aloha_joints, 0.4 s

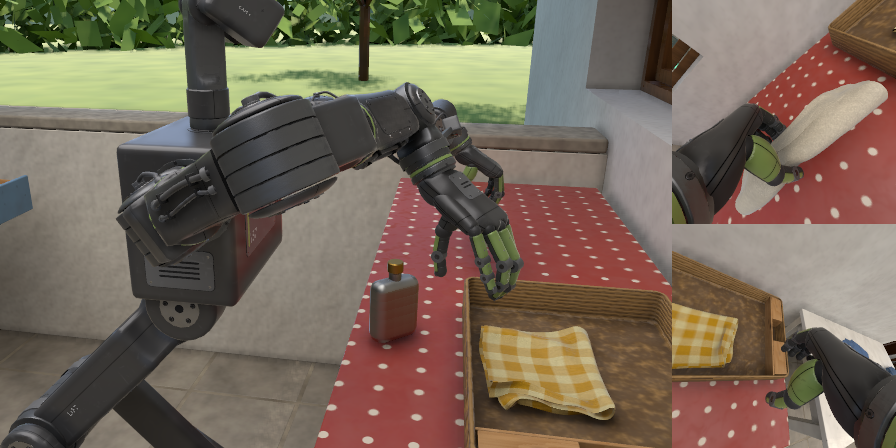R joints 126 43 -103 123 -98 95 -78, 430 -175 235, -1 -1 -100, 89 -45 -1, 70, tips 15 4 124, 21 89 126, 4 89 125, -13 90 121, -28 92 108. L joints 108 85 -104 102 81 -57 19, 479 452 134, 2 -1 -100, -100 2 -2, 42, tips 17 -4 124, 21 -63 126, 4 -59 127, -13 -57 122, -28 -54 109. Torso joints 342. Base. Camera 384 -926 565, -16 93 -33, 98 17 1
[1.878, 1.489, -1.807, 1.783, 1.413, -0.993, 0.331, 0.44, 0.017, -0.004, 0.124, 0.021, -0.063, 0.126, 0.004, -0.059, 0.127, -0.013, -0.057, 0.122, -0.028, -0.054, 0.109, 2.192, 0.750, -1.798, 2.139, -1.704, 1.663, -1.360, 0.73, 0.015, 0.004, 0.124, 0.021, 0.089, 0.126, 0.004, 0.089, 0.125, -0.013, 0.090, 0.121, -0.028, 0.092, 0.108, 0.342, 0.000, 0.000, 0.000]

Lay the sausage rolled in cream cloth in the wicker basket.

[1.995, 1.286, -1.906, 1.807, 1.366, -1.008, 0.552, 0.28, 0.016, -0.031, 0.122, 0.020, -0.052, 0.123, 0.004, -0.049, 0.123, -0.012, -0.053, 0.121, -0.028, -0.053, 0.109, 2.195, 0.749, -1.801, 2.140, -1.704, 1.661, -1.359, 0.73, 0.015, 0.005, 0.125, 0.021, 0.090, 0.126, 0.004, 0.089, 0.125, -0.013, 0.090, 0.121, -0.027, 0.091, 0.108, 0.342, 0.000, 0.000, 0.000]
